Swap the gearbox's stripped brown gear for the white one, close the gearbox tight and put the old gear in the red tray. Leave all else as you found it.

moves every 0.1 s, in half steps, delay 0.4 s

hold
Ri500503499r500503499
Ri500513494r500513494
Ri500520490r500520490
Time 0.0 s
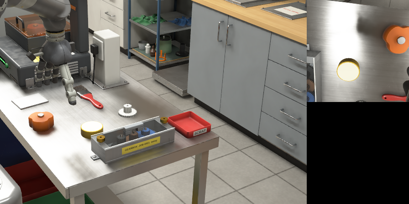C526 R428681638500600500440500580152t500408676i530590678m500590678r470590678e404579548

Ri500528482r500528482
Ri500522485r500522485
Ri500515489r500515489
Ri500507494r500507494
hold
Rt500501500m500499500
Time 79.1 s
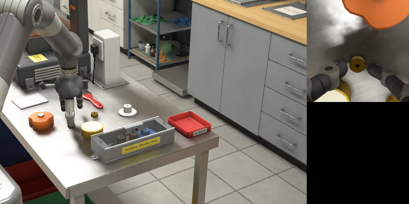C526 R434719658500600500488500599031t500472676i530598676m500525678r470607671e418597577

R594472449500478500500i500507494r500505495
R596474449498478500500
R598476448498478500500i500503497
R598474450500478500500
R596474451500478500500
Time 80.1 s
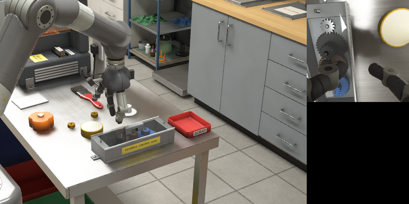C526 R478701634499600500453499588033t500471676i530622660m500527678r470624657e430591559

R508528497
R500530500
R500526500
R500516500
hold
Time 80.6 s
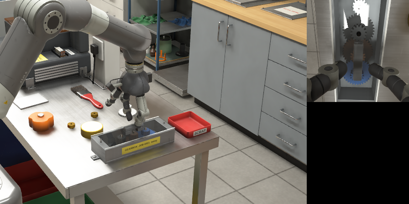C526 R491703628499600500446499584033t500471676i530622659m500527678r470625657e436593556

hold
Rt500502500i500503497m500497500
Rt500505500m500494500
hold
Rt500504500m500494500
Rt500504500m500494500
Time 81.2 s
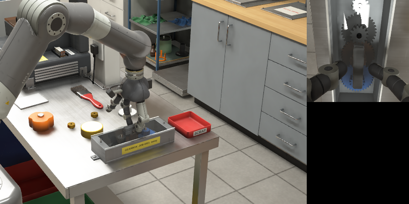C526 R492707628500600500446500584033t500471676i530622659m500527678r470625657e437595558

Rt500504500m500494500
Rt500504500m500494499
Rt500504500m500499499
Rt500504500
Rt500501500i500503497m500496499
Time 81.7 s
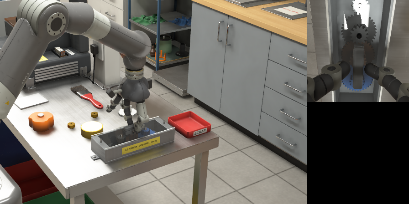C526 R492707628500600500446500584020t500476676i530621660m500520678r470625657e437595558

Rt500507497i500501499m500485494r500497503
Rt500512495i500497502m500475490r500493506
Rt500515493i500494505m500473488r500492506
R500492498t500516493i500493505r500492506
R500482498i500495504r500492506
R500476498i500496503r500492505
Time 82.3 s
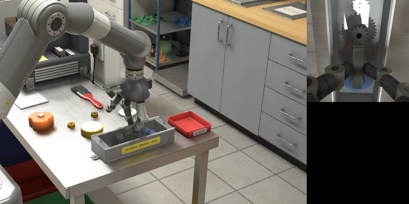C526 R491707628500600500446500584012t500480676i530620661m500516678r470624657e437595558

R500476498i500494504r500492505
R489476495500494500500i500497502r500492505
R472478490500488500500r500492505
R447484479500472500500i500499501r500492505
R421488470498450500500r500492504
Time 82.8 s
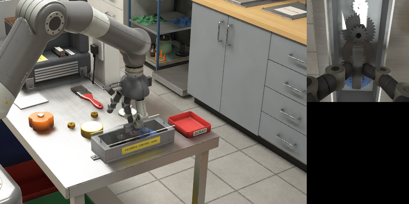C526 R491705628500600500446500584010t500481675i530611668m500515678r470612667e436594557

R404494460498436500500
R395498458500428500500i500501500r500496502
R391500456500424500500r500497501
R389500456500424500500
R395508458498428502500
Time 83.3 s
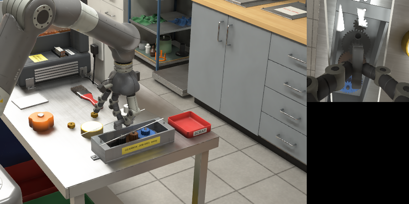C526 R480700623500600500428500570010t500481675i530607671m500514678r470600674e429587551

R404522460498432502500
R423544470498436502500
R445562479498440502500
R468564488500454502500
R485558494500472502500
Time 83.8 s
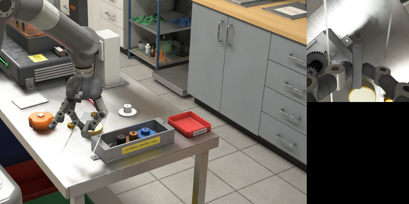C526 R451701611501600500400501507010t500481675i530607671m500514678r470595676e410578538

R494542497500486500500
R500528500
R500516500
R500512498500500500500
R500506498
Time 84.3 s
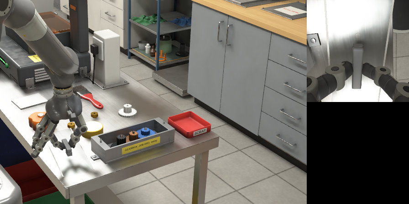C526 R437716606500600500409500459010t500481675i530607671m500514678r470595676e410579540

hold
hold
R500500500t500509497m500484494
Rt500502499i500501500m500497499
Rt500499500m500501500
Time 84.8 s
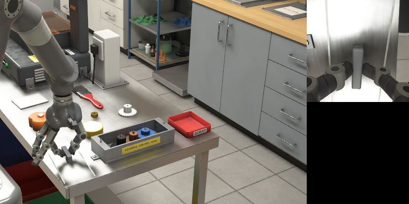C526 R437721606500600500410500457010t500481675i530607671m500514678r470595676e414580542

R500498500t500498500m500502500
R500484500t500497500i500501500m500503500
R502466502t500494500i500502499m500507500r500505497
R508448503500506500500t500491500i500510493m500512500r500517491
R519438508500514500500t500494500i500511492m500509500r500520488
R541444519500524500500t500496500i500508494m500505500r500517490
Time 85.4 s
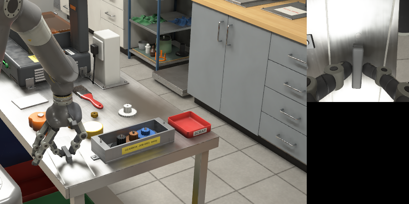C526 R437720606500600500410500457015t500479676i530607671m500517678r470595676e414580542

R564458528500532500500i500507494r500513491
R586476539500538502500i500506495r500510493
R599490545500542502500r500507494
R605498546500544500500i500505496
R605500546500546498500i500504496r500502498
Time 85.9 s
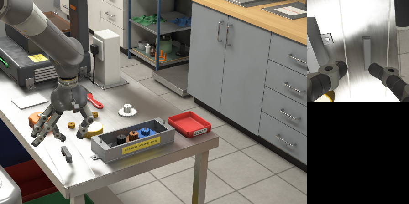C526 R442707608501600500406501467032t500472676i530617664m500527678r470613666e408578537

R605500544500546498500r500504496
R605502546500544498500i500503497
R603504547502544498500i500504496
R599504545502542498500
R584508537502532498500
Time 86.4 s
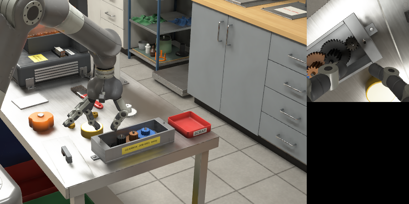C526 R471704621499600500401499511033t500471676i530622659m500527678r470621660e425585547

R569514529500524498500i500503497
R541522519500514498500
R517528510502504498500
R504530501
R502526498i500503497
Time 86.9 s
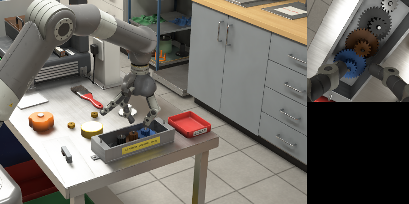C526 R497705632499600499411500546033t500471676i530622660m500527678r470622660e441598559

R500522500
R500514500
R498506500i500503497
hold
Ri500503497
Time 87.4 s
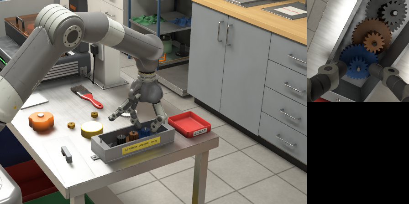C526 R502713634500600500413500550033t500471676i530620661m500527678r470622660e446603563

Ri500506495
Rt500504500m500495500r500503497
Rt500507500m500493500
Rt500503499i500502498m500495498r500502498
Rt500502500i500501499m500497500r500503497
Rt500504500i500501499
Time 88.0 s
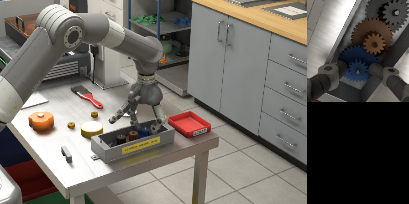C526 R501714634500600500413500550033t500471676i530618662m500527678r470622660e447604563

Rm500501501r500504496
Rt500499500m500499500
Rt500501499i500499501m500493498r500503497
Rt500504498i500495504m500488496r500500499
Rt500508497i500493506m500486495r500496503
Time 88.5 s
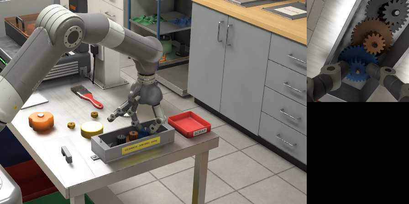C526 R501714634500600500413500550024t500475676i530624658m500522678r470620661e447604563

R502498500i500493506r500494505
R502488500t500508498i500492506r500495504
R500478500i500492506r500497502
R500470500i500492506r500497502
R500470500i500492505
R500470500i500493504r500497502
